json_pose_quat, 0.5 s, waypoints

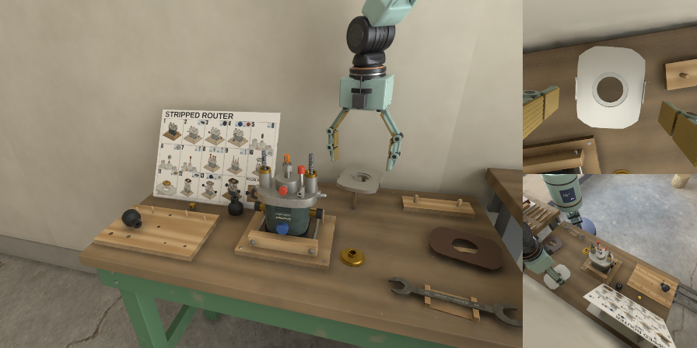R 835 -280 897, -3 0 -100, -96 -28 3, 147. Base. Camera 397 441 1276, 70 -55 -45, -64 -76 -6
{"arm": {"position": [0.835, -0.280, 0.897], "rotation": [0.009, 0.799, -0.602, -0.014], "gripper": 0.147}, "base": [0.000, 0.000, 0.000]}

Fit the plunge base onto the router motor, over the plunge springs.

{"arm": {"position": [0.837, -0.290, 0.890], "rotation": [-0.001, 0.811, -0.585, 0.000]}}
